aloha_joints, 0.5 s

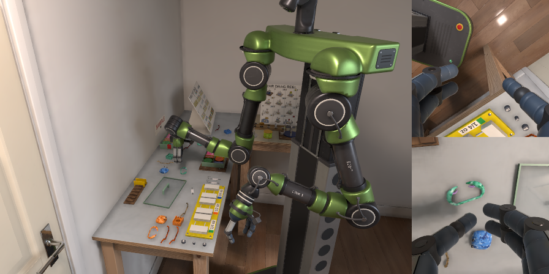R joints 37 2 111 -39 -104 -109, 355 -500 84, 2 4 -100, 50 86 4, 8, tips 0 -13 146, 12 12 146, -12 12 146. L joints -33 -30 139 -29 -81 -135, 303 139 97, 0 0 -100, 97 25 0, 52, tips 0 35 145, 12 -34 147, -12 -34 147. Torso joints 697. Base. Camera 700 914 893, -30 -86 -42, -94 33 -1
[-0.572, -0.520, 2.424, -0.500, -1.407, -2.361, 0.42, 0.000, 0.035, 0.145, 0.012, -0.034, 0.147, -0.012, -0.034, 0.147, 0.638, 0.030, 1.932, -0.675, -1.815, -1.904, 0.06, 0.000, -0.013, 0.146, 0.012, 0.012, 0.146, -0.012, 0.012, 0.146, 0.697, 0.000, 0.000, 0.000]

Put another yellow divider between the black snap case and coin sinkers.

[-0.571, -0.520, 2.424, -0.499, -1.407, -2.361, 0.42, 0.000, 0.036, 0.145, 0.012, -0.034, 0.147, -0.012, -0.034, 0.147, 0.373, 0.330, 1.561, -0.719, -1.908, -1.667, 0.06, 0.000, -0.013, 0.146, 0.012, 0.011, 0.146, -0.012, 0.012, 0.146, 0.697, 0.000, 0.000, 0.000]
